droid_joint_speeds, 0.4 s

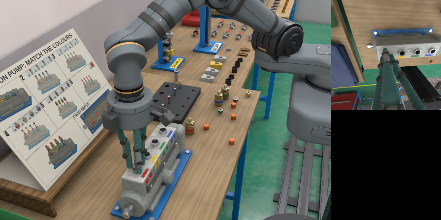R joints -4 -47 45 79 -18 66 -5, 488 359 912, 0 0 -100, 62 -78 0, 20. Torso joints 750. Base. Camera 182 950 1512, 30 -78 -56, -94 -34 -3

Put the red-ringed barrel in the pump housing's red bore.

[0.00, -0.01, 0.00, 0.01, 0.00, -0.01, 0.01, 0.75, 0.000, 0.000, 0.000, 0.000]
